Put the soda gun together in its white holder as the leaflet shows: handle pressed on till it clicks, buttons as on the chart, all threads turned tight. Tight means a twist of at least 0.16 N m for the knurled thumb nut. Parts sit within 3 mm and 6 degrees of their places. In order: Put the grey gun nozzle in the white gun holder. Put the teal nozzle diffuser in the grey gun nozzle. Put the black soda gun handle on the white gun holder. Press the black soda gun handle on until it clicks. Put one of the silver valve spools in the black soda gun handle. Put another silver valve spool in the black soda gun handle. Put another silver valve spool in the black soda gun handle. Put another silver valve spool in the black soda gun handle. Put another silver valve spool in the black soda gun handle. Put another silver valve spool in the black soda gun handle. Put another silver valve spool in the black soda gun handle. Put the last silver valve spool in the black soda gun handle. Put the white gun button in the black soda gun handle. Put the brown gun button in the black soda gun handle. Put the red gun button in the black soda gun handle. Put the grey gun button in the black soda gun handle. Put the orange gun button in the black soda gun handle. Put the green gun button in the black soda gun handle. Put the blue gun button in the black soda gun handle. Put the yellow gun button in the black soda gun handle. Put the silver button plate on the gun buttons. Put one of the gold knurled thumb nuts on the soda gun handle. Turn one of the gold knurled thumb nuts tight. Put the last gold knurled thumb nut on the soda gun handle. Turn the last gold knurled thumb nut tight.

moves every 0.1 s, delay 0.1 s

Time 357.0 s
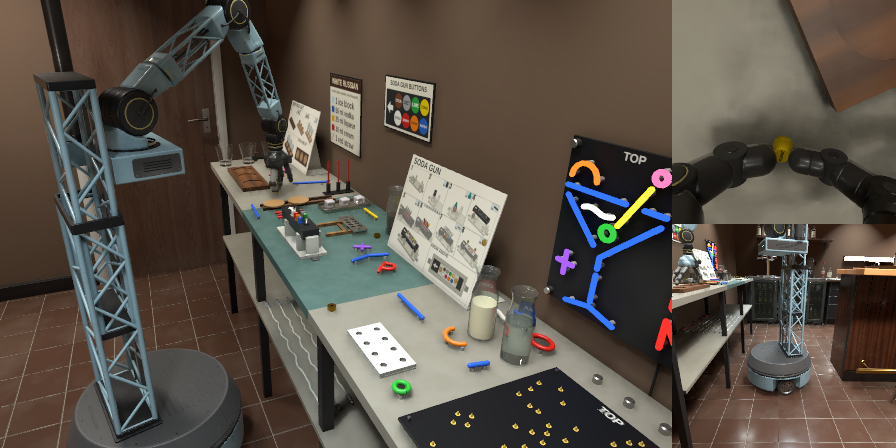C521 R438657745500600501511499599009t500481657i530618662m500514659r470618663e409485701

Ri500492506r500492506
Ri500492505m500496499r500492505
Ri500492505r500492505
R500492500r500493504
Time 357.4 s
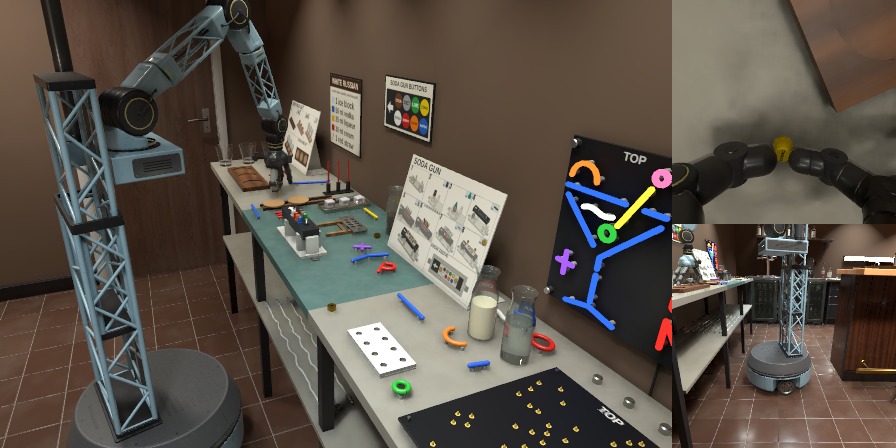C521 R438657745500600501511499599008t500482657i530608669m500514660r470608669e409485701

R500478500t500503499i500496503
R501464496i500497502m500496498r500497502
R502457489500501500500t500504498i500495503m500495498r500496502
R506460478499503500500r500494503
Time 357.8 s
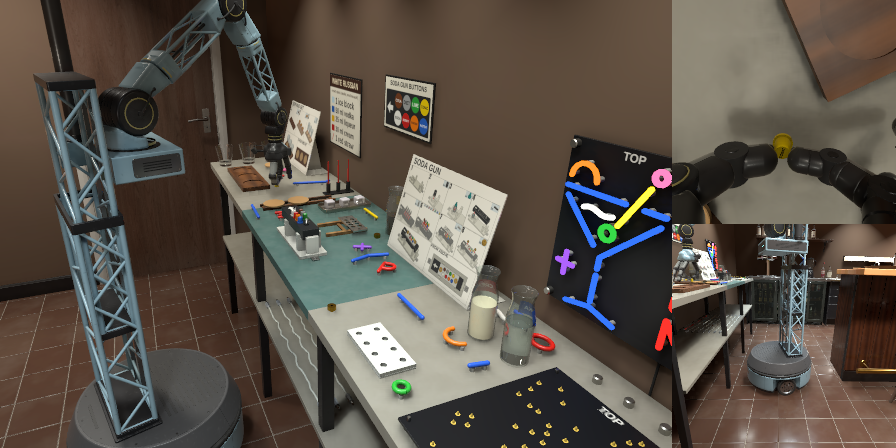C521 R438645743501600501512499599007t500482658i530604672m500513660r470603672e405475695

R510469466499504500500i500495502r500493503
R514480454500505500500i500496502r500494503
R517489442500506501500i500496502
R519494435499507501500i500496502
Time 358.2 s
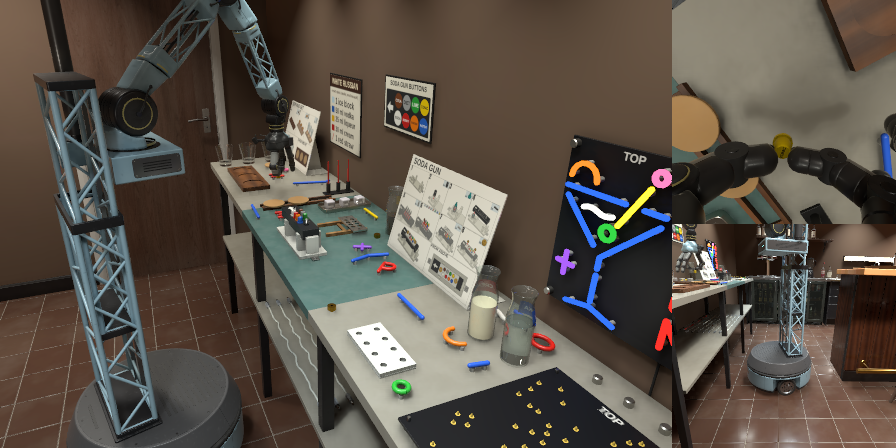C521 R443635725501600501519499598007t500483658i530598675m500513660r470596675e406465682

R520496433499507501500
R519496434500508500500
R519495433500508500500
R519495432499508500500
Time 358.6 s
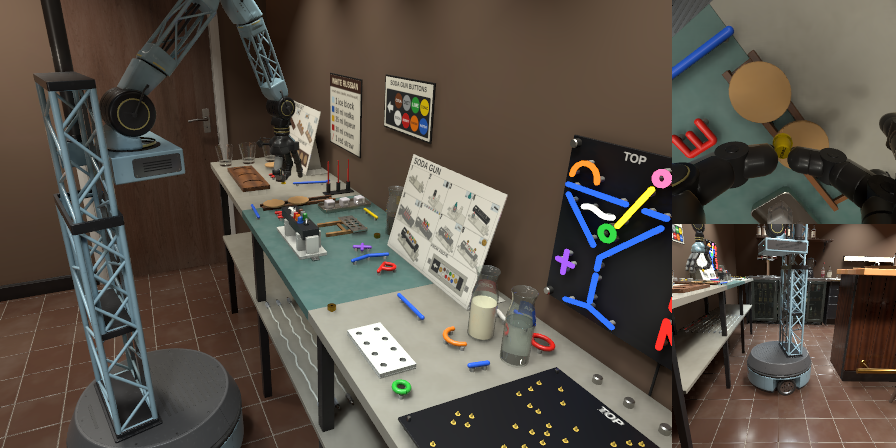C521 R451634698501600501529499596007t500483658i530596676m500513660r470595676e412460666

R520495433499508500500
R519496433499509500500
R519495433499509500500
R519495433499509500500
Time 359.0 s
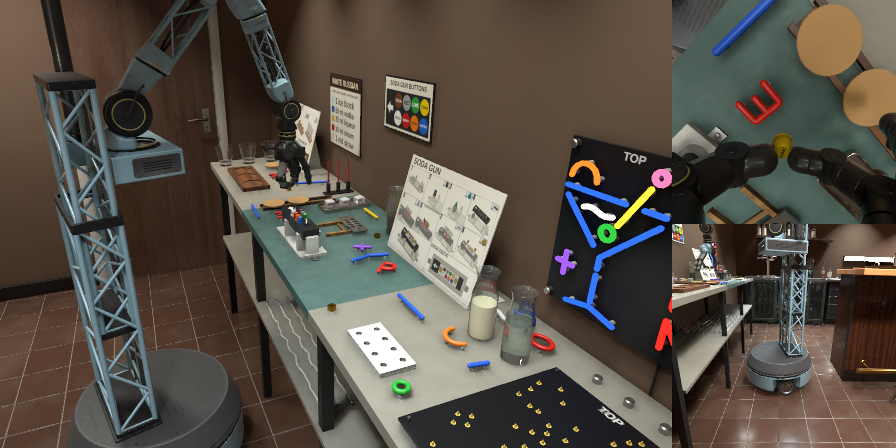C521 R459632670501600500541499591007t500483657i530595676m500513660r470595676e416457649

R519495433500508500500e507496461
R519496432500508500500
R519495432499508500500
R519495433499508500500
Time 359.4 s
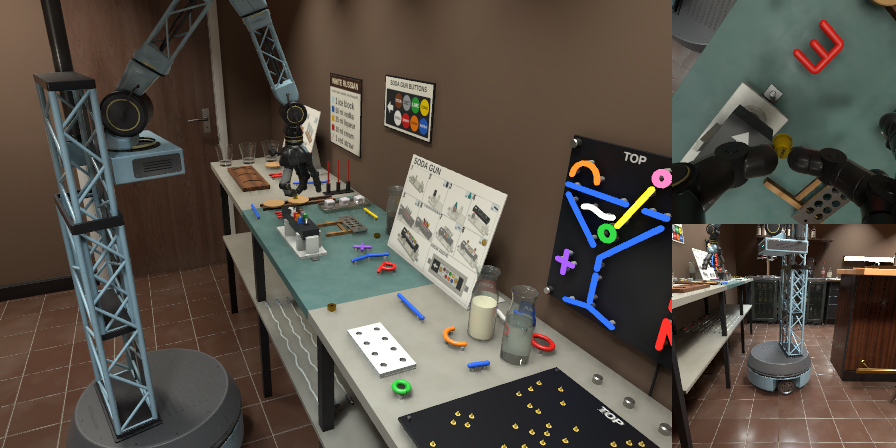C521 R467630642501600500551499586007t500483657i530595676m500513660r470595676e419456632

R519495434499507500500
R518497437500506500500
R516499444500505500500
R512504456499504500500
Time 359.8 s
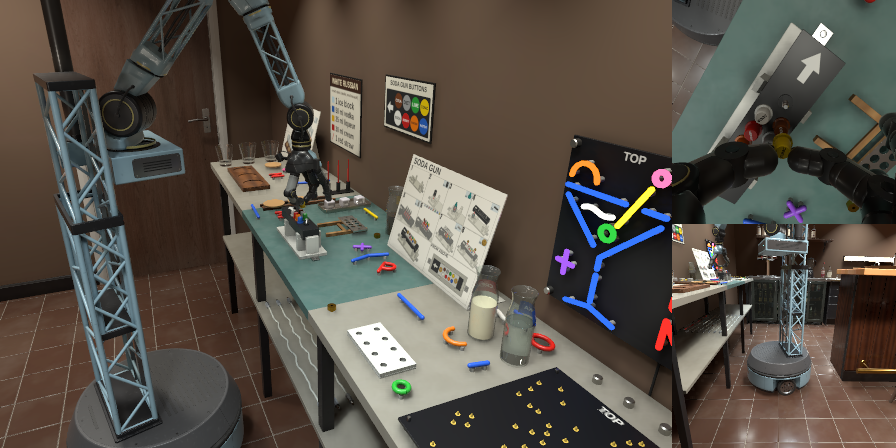C521 R475628617500600501559499581007t500483657i530595676m500513660r470595676e421457616

R509510471
R505511484
R502506493
hold
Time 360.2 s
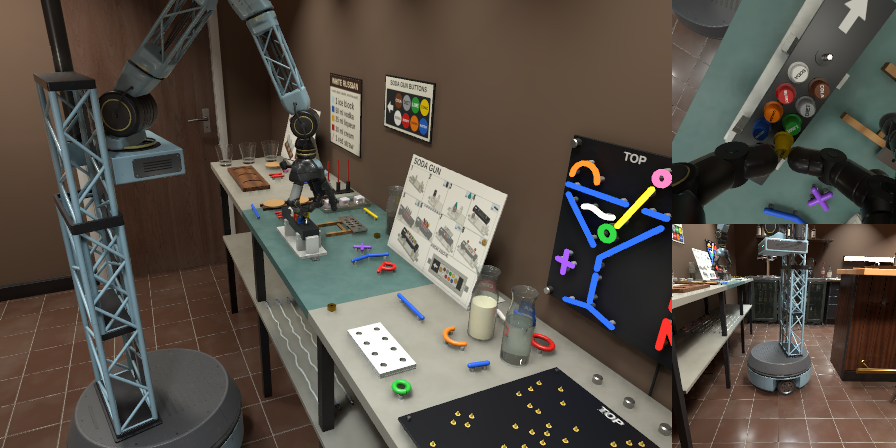C521 R477632608500600500560500580007t500483657i530595676m500513660r470595676e424460612

R499500501
hold
hold
hold
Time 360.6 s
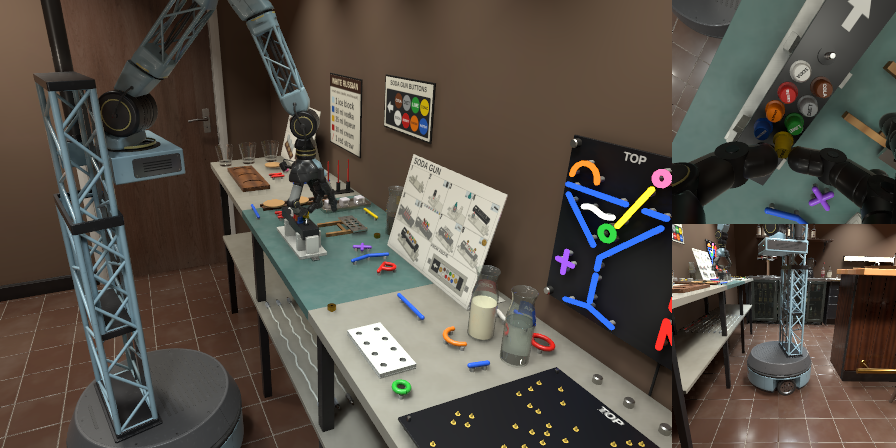C521 R477632608500600499560500580007t500483657i530595676m500513660r470595676e425460612

R500502500
R501505500
R501506499
R500505499
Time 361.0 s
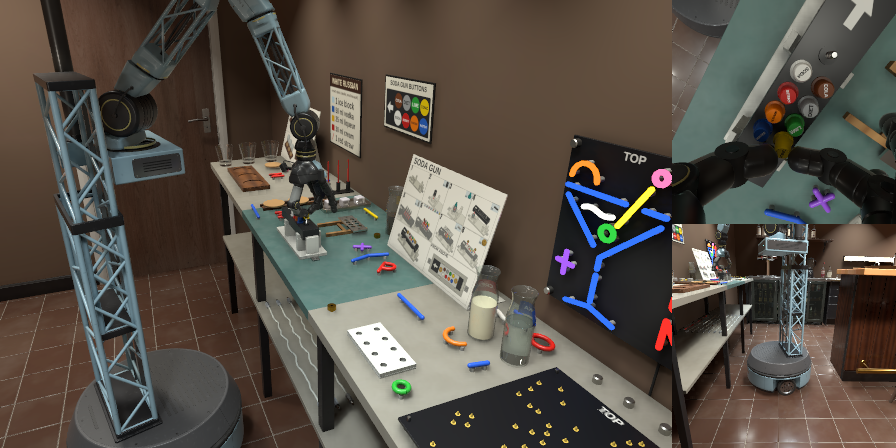C521 R478633608500600499560500580007t500483657i530595676m500513660r470595676e426461612

R500499500
hold
hold
hold
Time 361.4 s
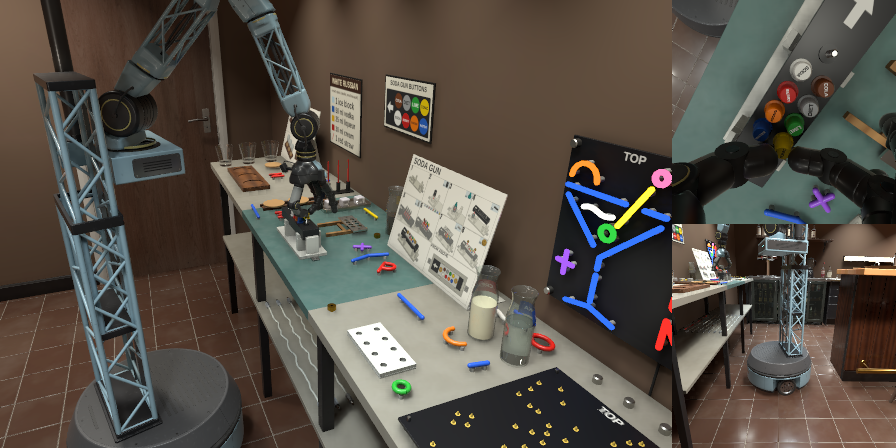C521 R478633608500600499560500580007t500483657i530595676m500513660r470595676e426460612

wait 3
R500499500
hold
R500499500501500500500
hold
hold
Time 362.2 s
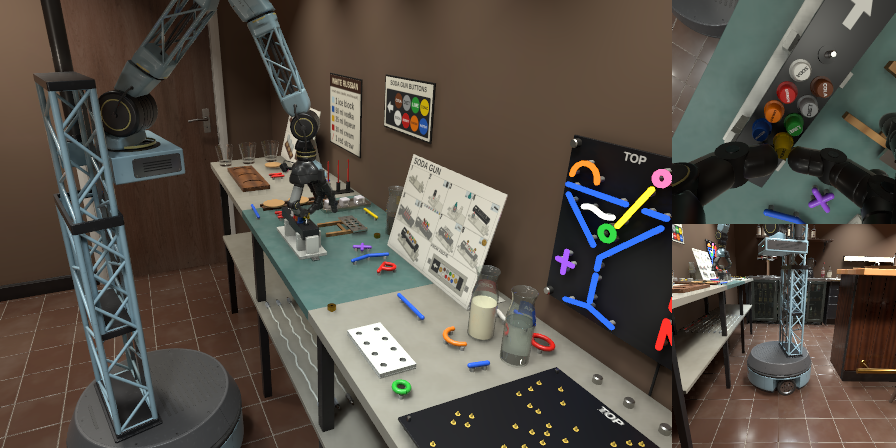C521 R478633608500600500560500580007t500483657i530595676m500513660r470595676e425460611

R498498500495500497500
R498497501491500494500e494493533
R498496503492500494500
hold
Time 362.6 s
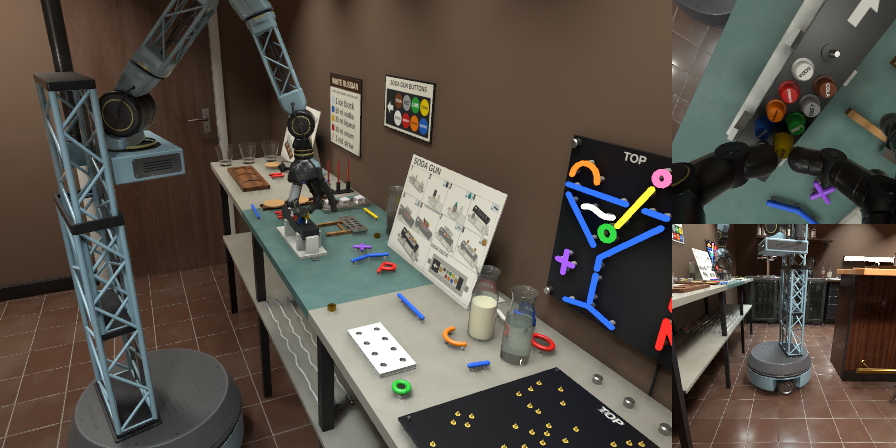C521 R477632608506600492560503580007t500483657i530595676m500513660r470595676e424459620

hold
hold
hold
hold
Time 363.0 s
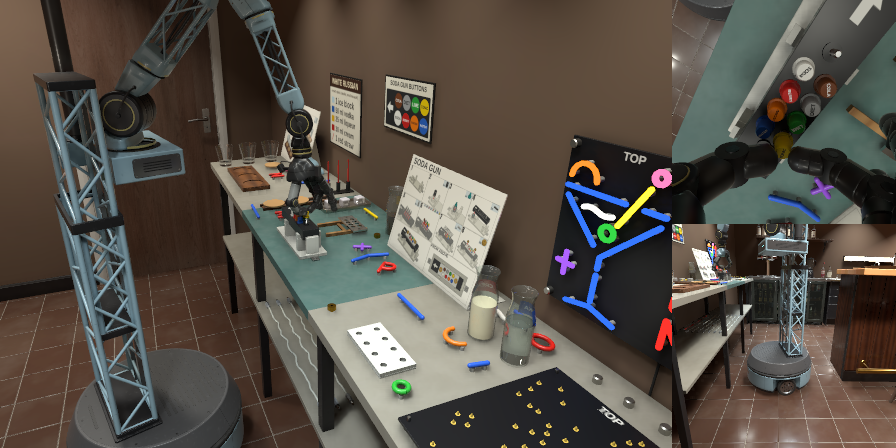C521 R477632608507599491560503580007t500483657i530595676m500513660r470595676e423458621

R501501500
R501502500
R501503501
R501504500
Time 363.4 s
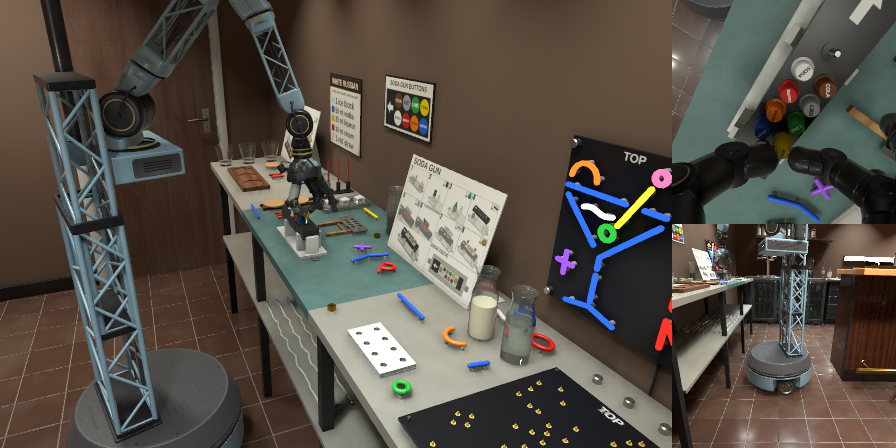C521 R477632608507599491560503580007t500483657i530595676m500513660r470595676e424459621

R501505500
R500505500
R500500500
hold
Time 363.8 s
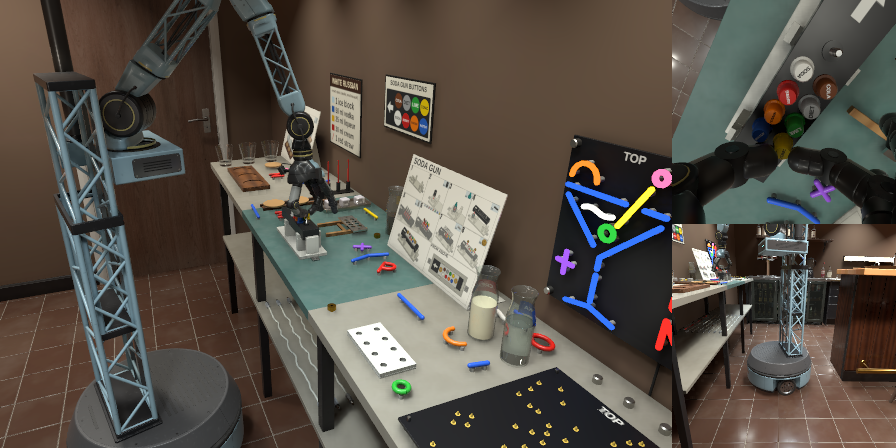C521 R478633608507599491560503580007t500483657i530595676m500513660r470595676e425460621

hold
hold
hold
hold
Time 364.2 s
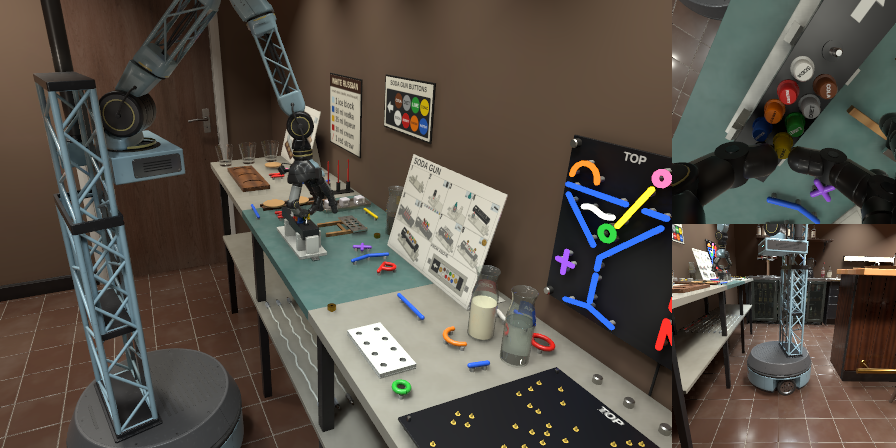C521 R478633608507599491560503580007t500483657i530595676m500513660r470595676e425460621

hold
R500497500
R500494500
hold
R499498500
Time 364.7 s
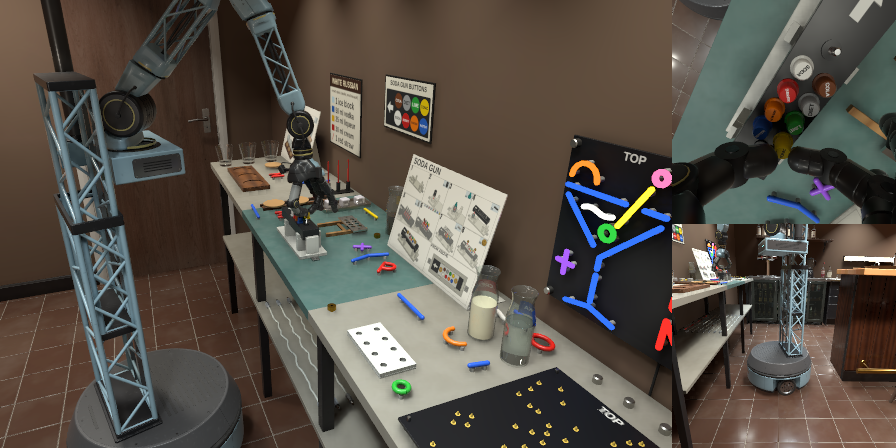C521 R478632608507599491560503580007t500483657i530595676m500513660r470595676e424459621

hold
hold
R500501500
R501503500
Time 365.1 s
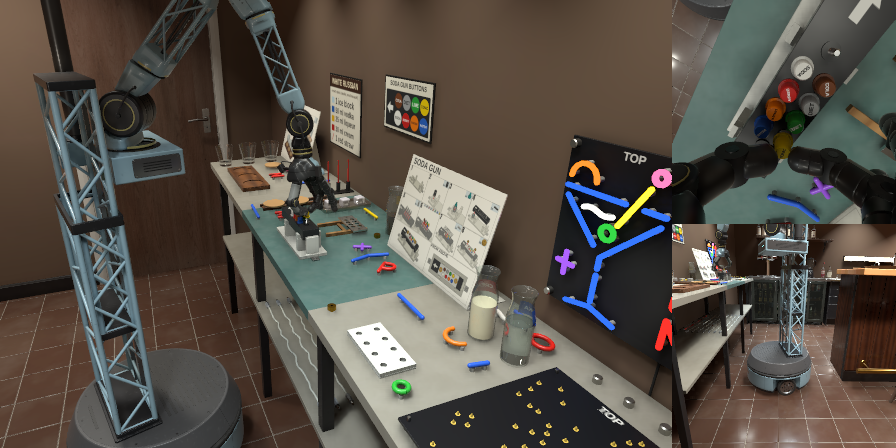C521 R478632608507599491560503580007t500483657i530595676m500513660r470595676e424459621

R501504499
R500504499
R500504500
R500505501
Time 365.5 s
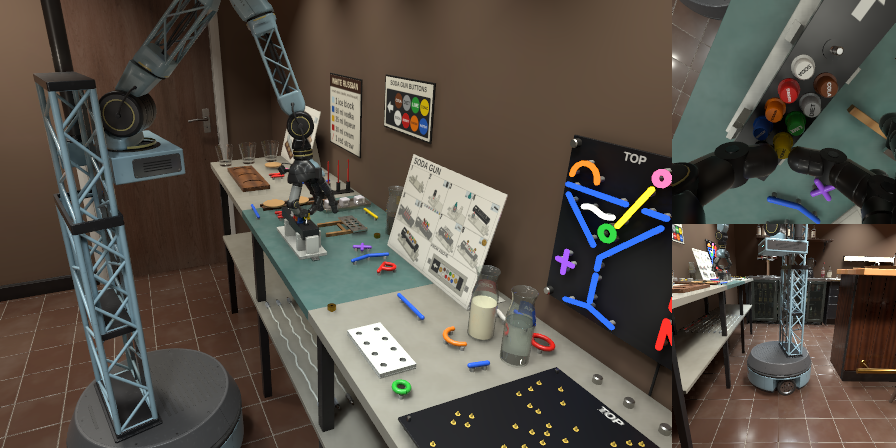C521 R478634608507599491560503580007t500483657i530595676m500513660r470595676e425460621

R500504500
hold
hold
hold
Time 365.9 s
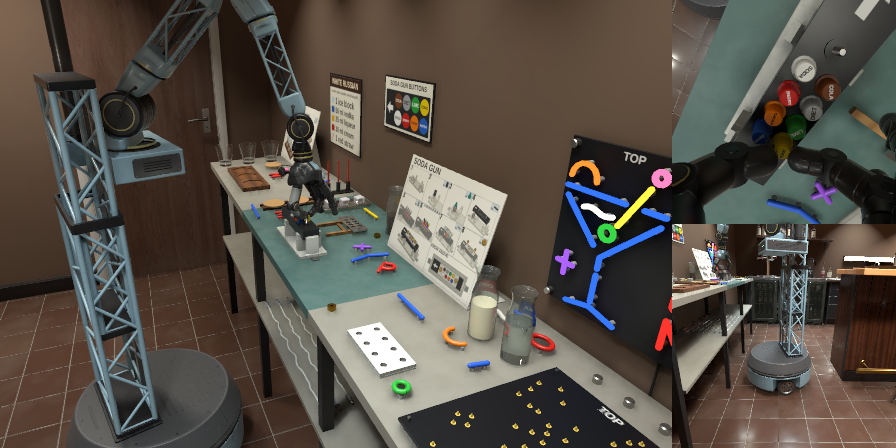C521 R478635608507599491560503580007t500483657i530595676m500513660r470595676e426460621

hold
hold
hold
Rt500502500m500497499
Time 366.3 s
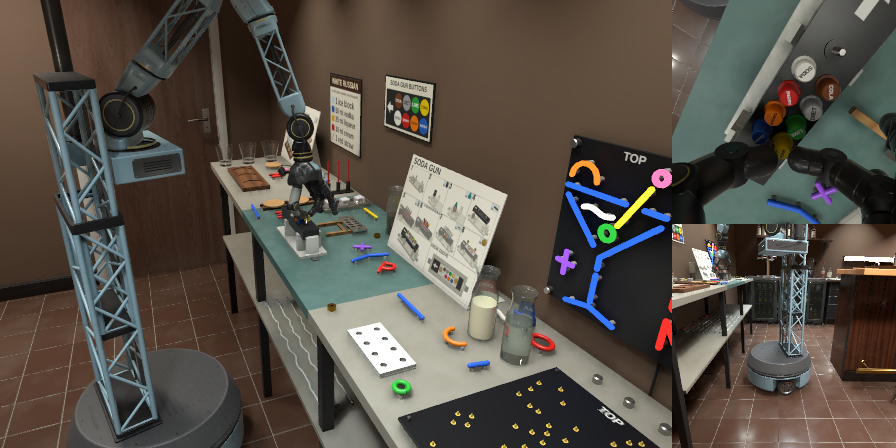C521 R478635608507599491560503580007t500483657i530595676m500513660r470595676e426460621

Rt500501500m500499500
Rt500499500m500501500
hold
Rt500498500m500502500
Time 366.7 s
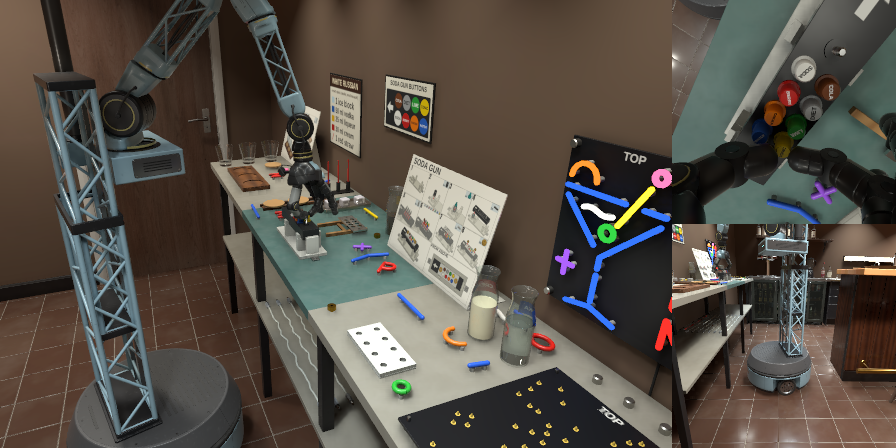C521 R478635608507599491560503580008t500482658i530595676m500514660r470595676e426460621

Rt500496500i500513493m500505500r500513493
Rt500497500i500517491r500517491
Ri500517490r500517490
Ri500515489r500515489
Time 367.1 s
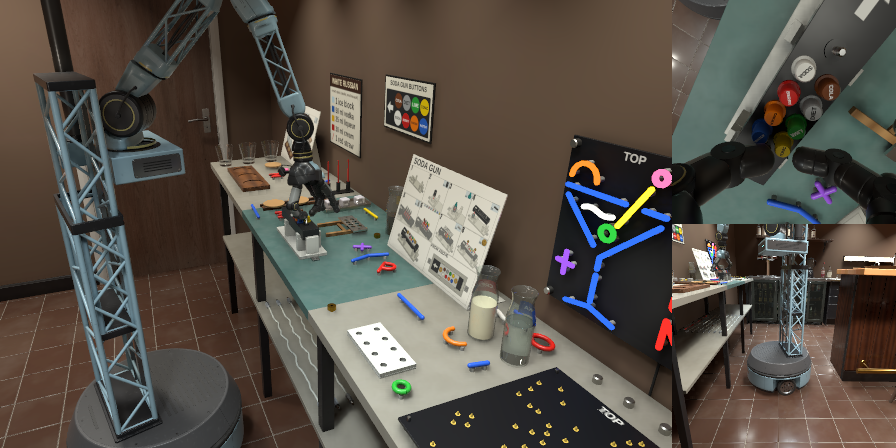C521 R478635608507599491560503580016t500479658i530611668m500518660r470610668e426460621

Ri500512491r500513490
Ri500510492r500510492
Ri500506495
hold
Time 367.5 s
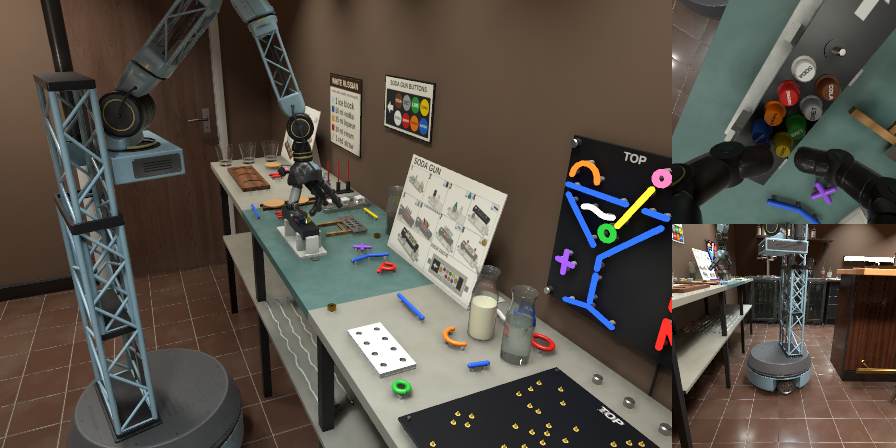C521 R478635608507599491560503580016t500479658i530623659m500519660r470624658e426460621

Ri500502498
Rr500501499
R500496500
R500489500i500503497
R500482500
R499478500
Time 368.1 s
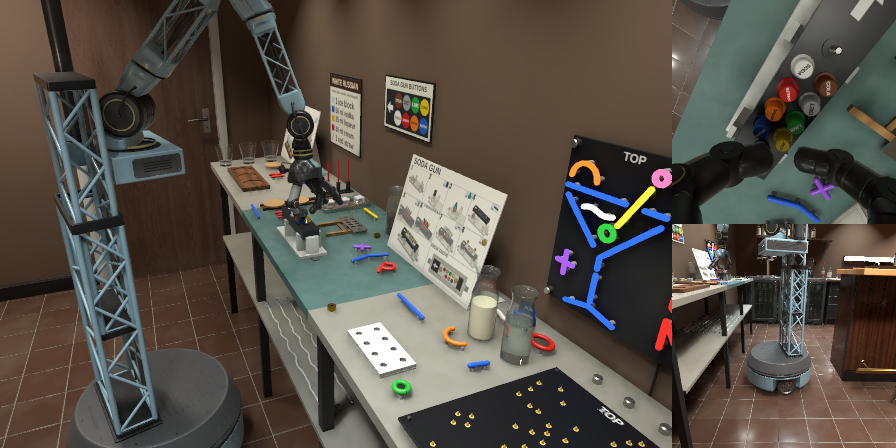C521 R478631608507599491560503580016t500479658i530622659m500519660r470624657e423458621

R500481500
R500490500
hold
hold
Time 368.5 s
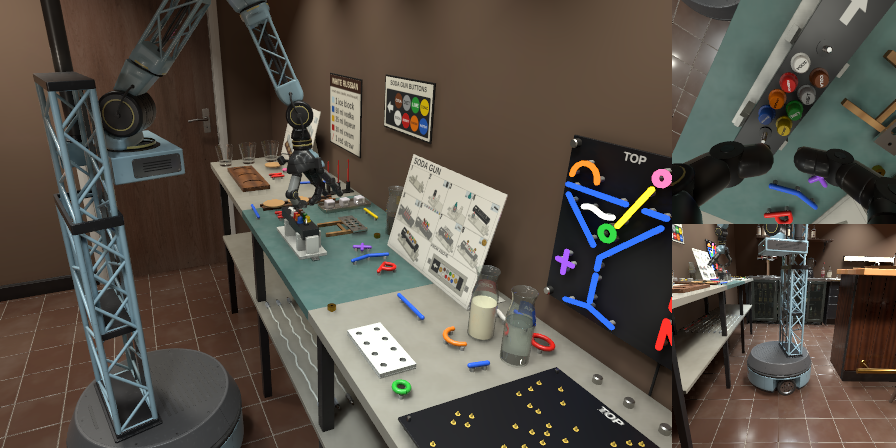C521 R478626608507599491560503580016t500479658i530622659m500519660r470624657e419455620

R509498503500497500500t500498500m500502500
R519497507501494500500t500495500m500505500
R530501512502490500500t500492500m500509500
R536507516503485500500t500489501m500511500
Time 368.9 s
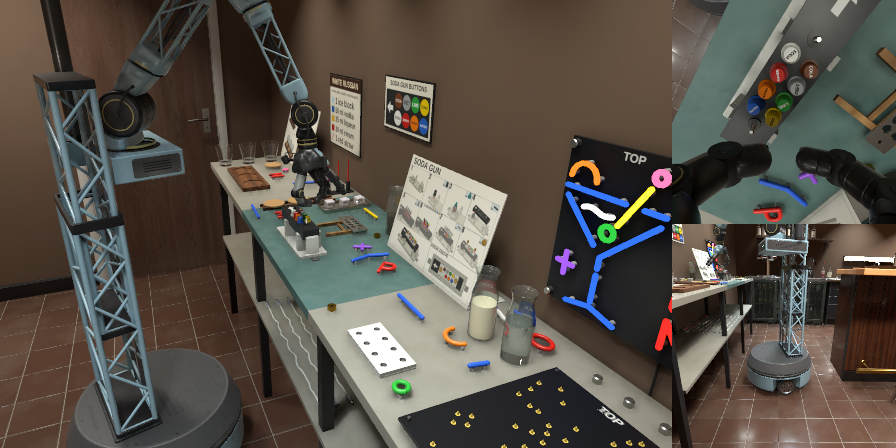C521 R485625611507599493554502584025t500475658i530622659m500523660r470624657e421457619

R541511524504479500500t500488500m500511500
R543514531505475500500t500488505m500511505
R541515536505472501500t500490508m500511509
R537515539505471501500
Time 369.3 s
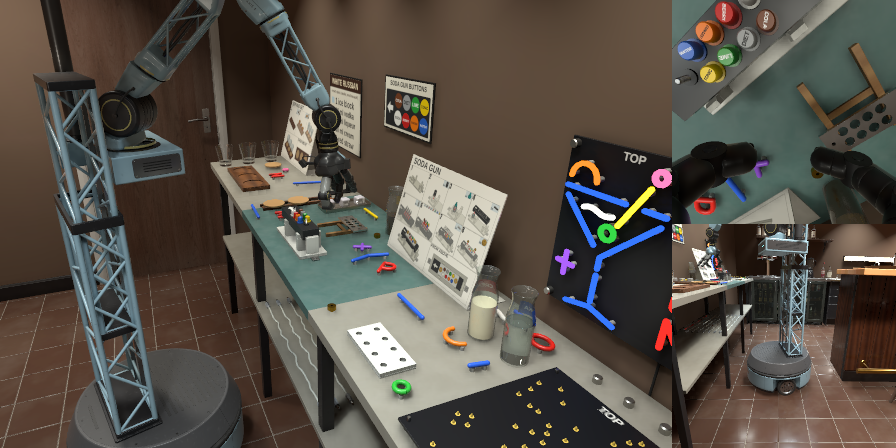C521 R502631623507600501522497597052t500462662i530622659m500537665r470624657e432467612

R534515543505470501500
R532515545505471502500
R528515548505472502500
R523515550505474502500
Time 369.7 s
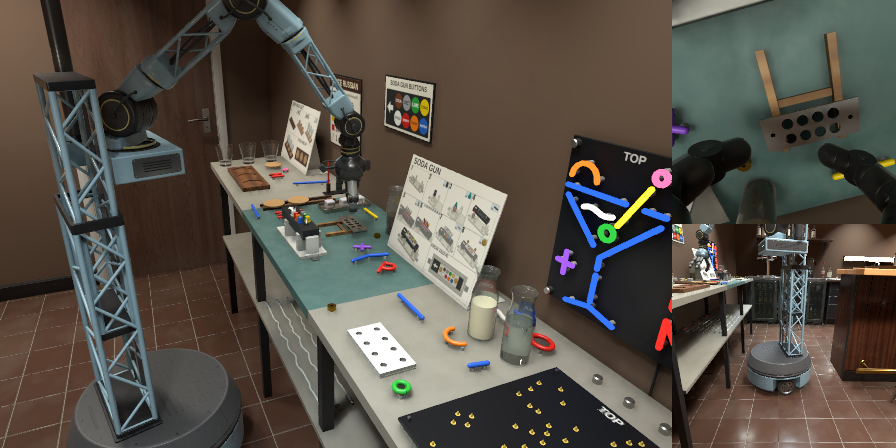C521 R515637641501600509480491598059t500458667i530622659m500541669r470624657e444480608

R515514548504478502500
R509513541502482502500t500499500
R504513530502489501500
R502513520501494501500
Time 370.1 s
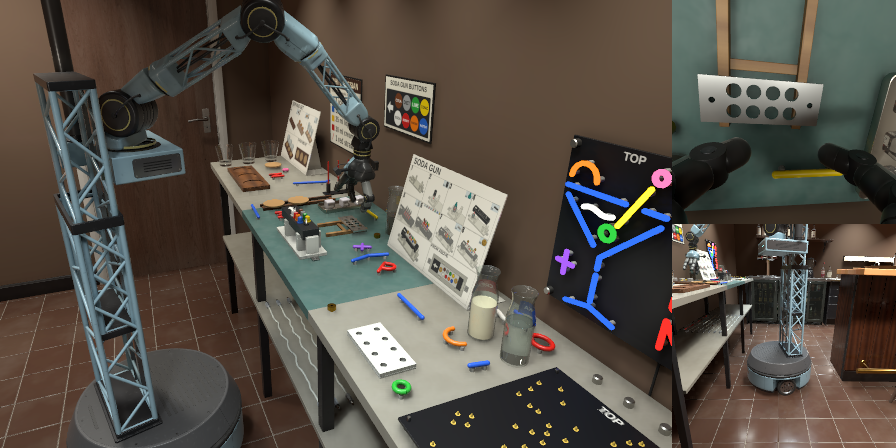C521 R519643658494599512456487589060t500458667i530622659m500541669r470624657e452492611

R500509510501497500500
hold
hold
hold
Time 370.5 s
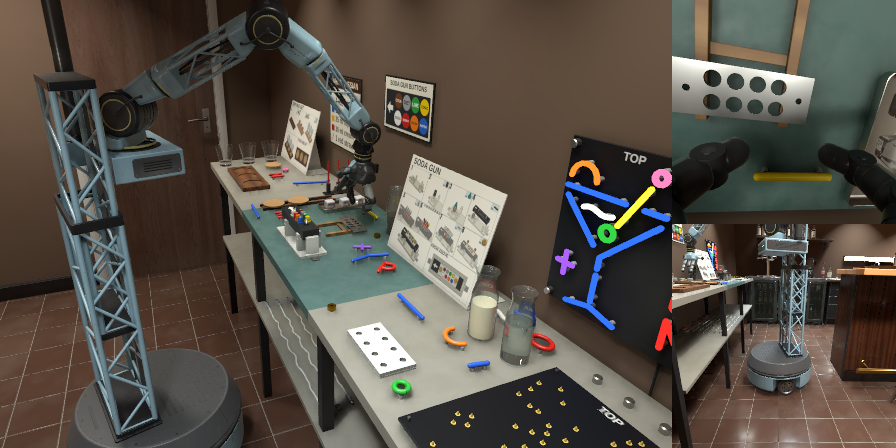C521 R519645661494599513453486587060t500457667i530622659m500541669r470624657e453494612

hold
R500502500
R500504500
R500506500
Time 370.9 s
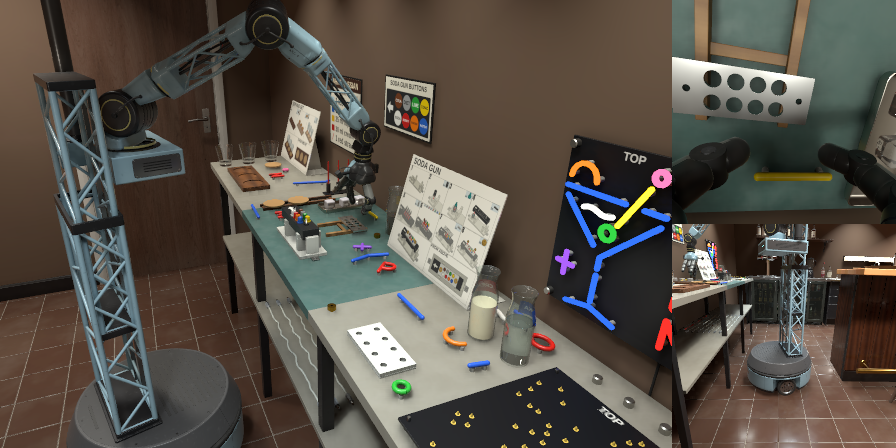C521 R519646661494599513454486587060t500457667i530622659m500541669r470624657e453494612

R500507501
R499506501
R499506501
R500506500
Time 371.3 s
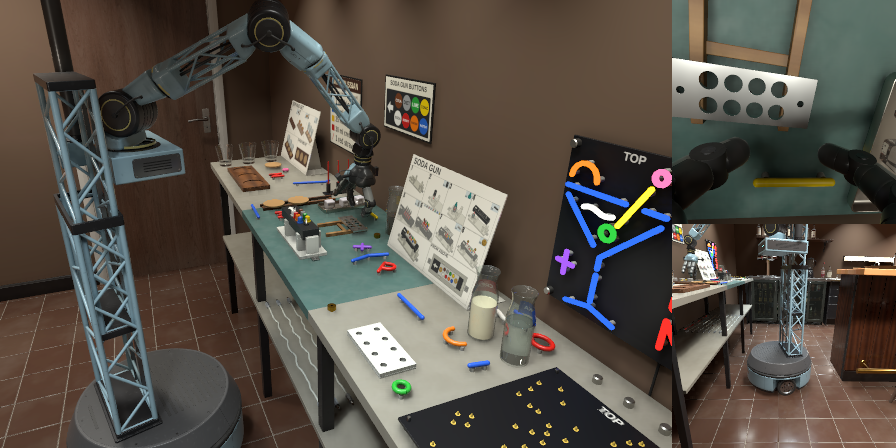C521 R519649661494599513454486587060t500457667i530622659m500541669r470624657e454496612

R500506500
R500506501
R499505501
R500506501
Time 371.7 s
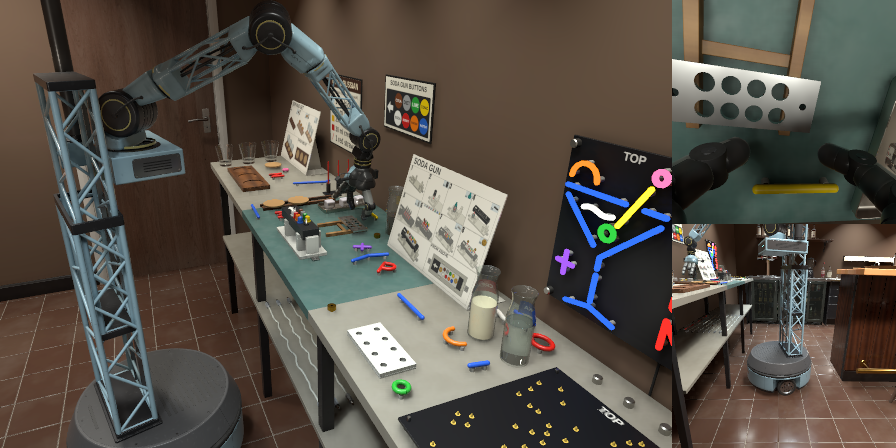C521 R519651661494599513454486587060t500457667i530622659m500541669r470624657e455498613

R500506500
R500506500
R499506500
R499506500
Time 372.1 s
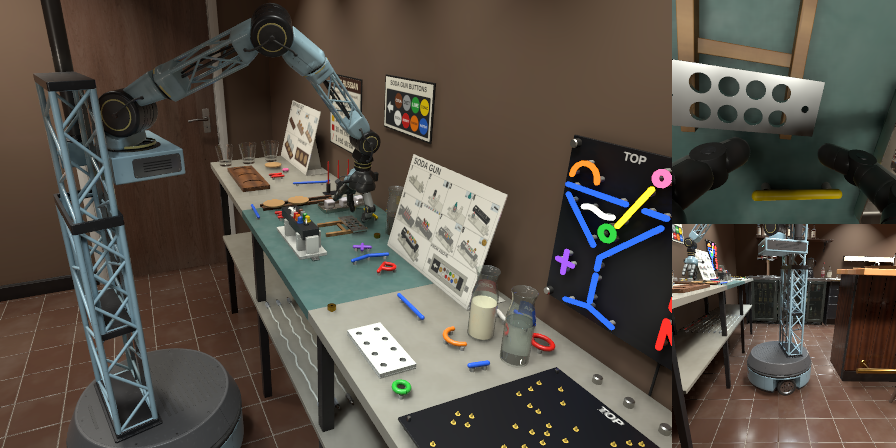C521 R519654661494599513454486587060t500457667i530622659m500541669r470624657e456499613

R500506500
R500506500
R500504500
R500502500
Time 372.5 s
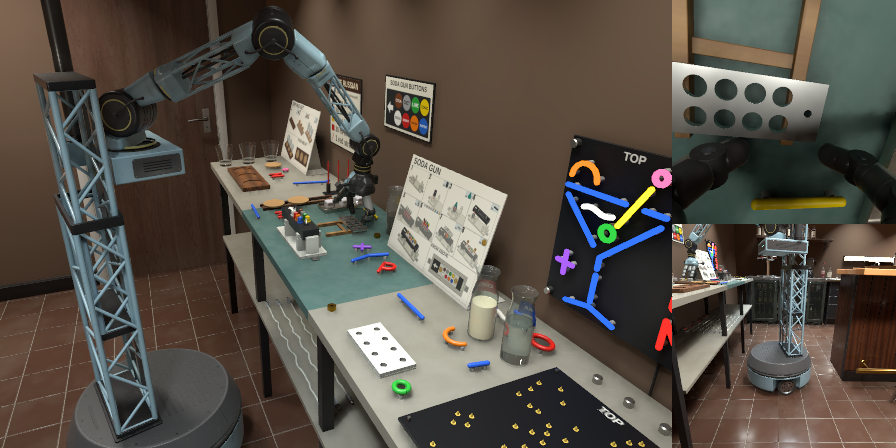C521 R519656661494599513454486587060t500458667i530622659m500541669r470624657e457501613

hold
hold
R495501499
R490501497
R487501495
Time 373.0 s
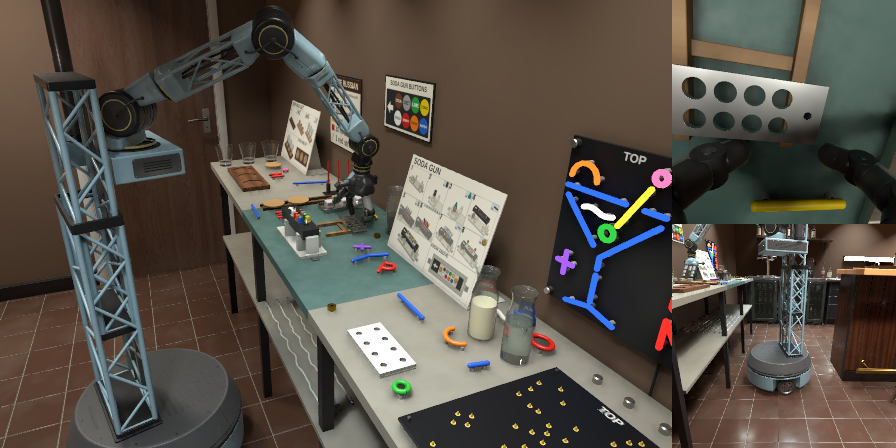C521 R517656661494599512453486587060t500458666i530622659m500541669r470624657e456500613

R487501494t500499501
R487501494
R487501495
R486501495t500498501
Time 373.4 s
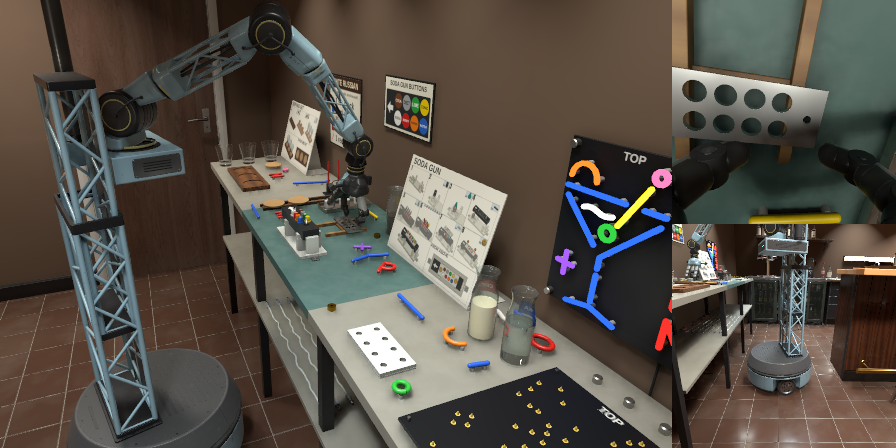C521 R512656659494599512453486587060t500458667i530622659m500541669r470624657e455497612

R488501495
R494499497
R500497499
R502492500
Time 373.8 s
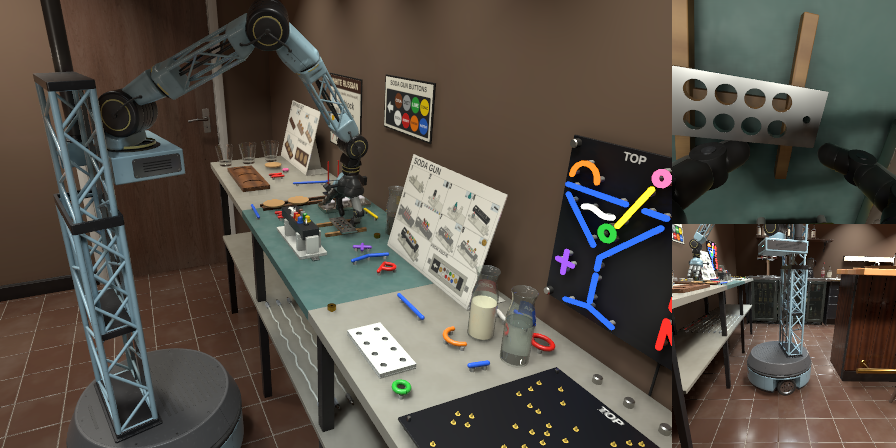C521 R510655658494599512453486587061t500457667i530622659m500541669r470624657e454495611

R501486500t500500499
R500481500
R500480501
R500487501t500501500
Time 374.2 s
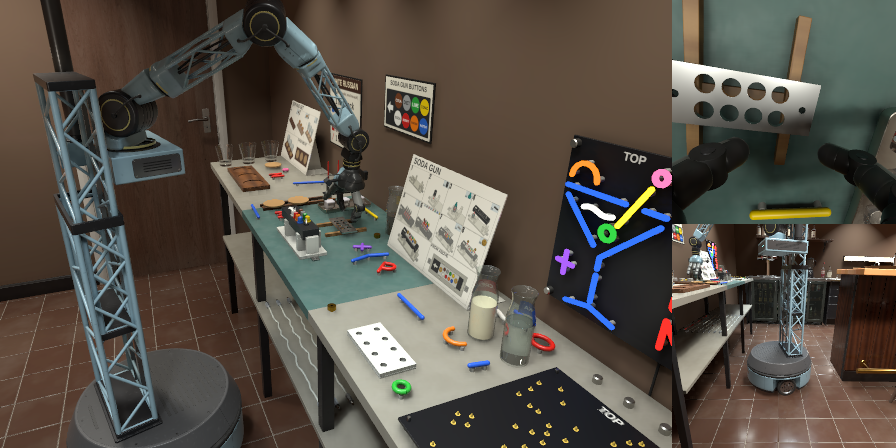C521 R510649658494599513454486588061t500457667i530622659m500541669r470624657e451491610

hold
hold
hold
R498499496499512500500t500502498i500502498m500498498
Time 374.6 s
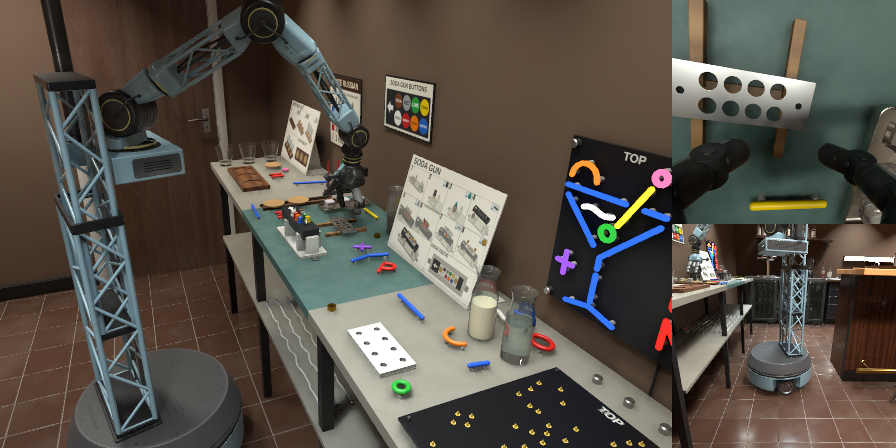C521 R510648658494599513454486587060t500457667i530622659m500541669r470624657e451490610

R497499492498524500500t500503497m500498500
R496499492497530499500t500503500i500501499m500495499r500497503
R496501492497530499500t500500499i500503497m500499498r500501500
R497500493498530500500t500501499m500501500
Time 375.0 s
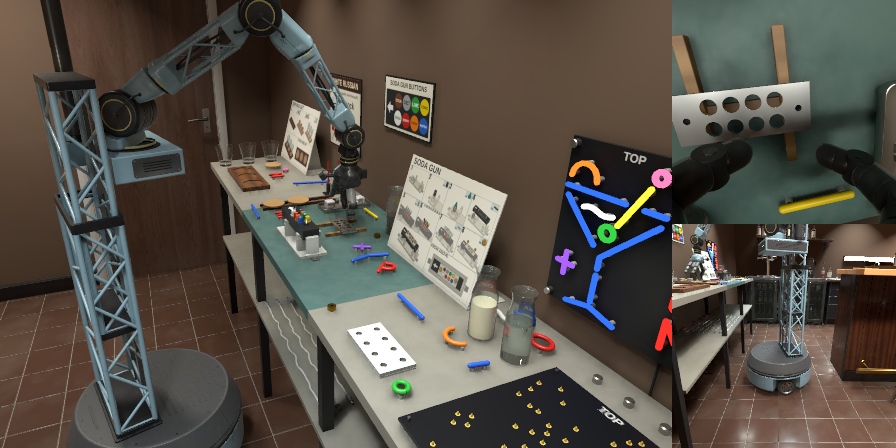C521 R509647655499599511490489599054t500460665i530621660m500537668r470624658e448485617

R497500493498530500500t500501500i500502498m500498499r500498501
R497499493497530500500t500499499i500504496m500500498r500499500
R497500495497529501500t500499500i500504496m500499499
R497500495497529501500t500502499i500502498m500497499r500498502
